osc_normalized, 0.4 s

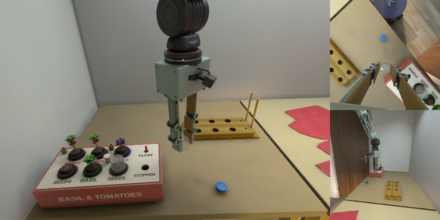R 559 -551 138, -1 0 -100, 74 67 -1, 40. Base. Camera 606 -108 487, 1 -88 -48, -100 1 -4

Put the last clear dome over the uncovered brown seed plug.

[0.569, 0.092, 0.139, -0.004, 0.007, 0.015, 0.57, 0.000, 0.000, 0.000]
